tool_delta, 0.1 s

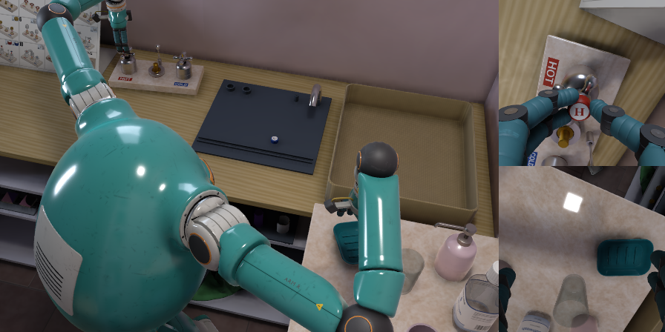R 238 933 672, -1 100 0, -18 0 98, 126, tips 0 -75 146, 12 74 147, -12 74 147. L -410 1058 1545, 1 100 0, -9 0 100, 12, tips 0 15 145, 12 -11 145, -12 -17 146. Base. Camera 1187, 1 73 68, 100 -1 0

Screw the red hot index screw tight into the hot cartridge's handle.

R500500500t500500500i500500500m500500500 L499500500500500518488t500475487i500516493m500522491 B500500500
